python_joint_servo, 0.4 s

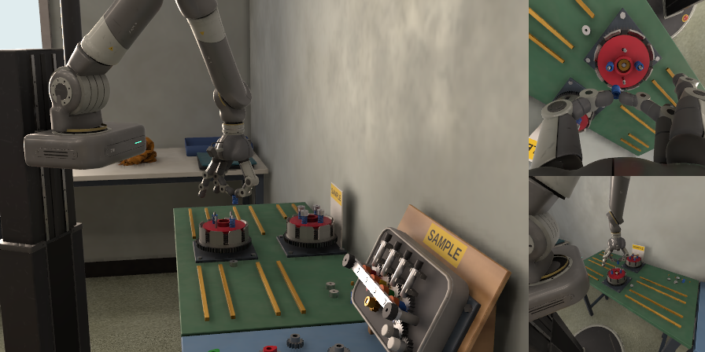R joints 9 39 48 131 -66 40 -86, 391 221 160, 1 0 -100, -93 37 -1, 8, tips 0 -18 158, 30 100 174, 0 13 160, -30 100 173. Torso joints 929. Base. Camera 1012 -1365 594, -31 93 -22, 95 32 -1
arm.servo_j([0.152, 0.676, 0.830, 2.280, -1.159, 0.694, -1.498])
arm.gripper.move(0.008)
arm.move_thumb(0.000, -0.018, 0.158)
arm.move_index(0.030, 0.100, 0.174)
arm.move_middle(0.000, 0.013, 0.160)
arm.move_ring(-0.030, 0.100, 0.173)
torso.move(0.929)
base.move(0.000, 0.000, 0.000)

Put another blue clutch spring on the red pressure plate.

arm.servo_j([0.111, 0.690, 0.826, 2.293, -1.187, 0.679, -1.490])
arm.gripper.move(0.000)
arm.move_thumb(0.000, -0.015, 0.156)
arm.move_middle(0.000, 0.008, 0.158)
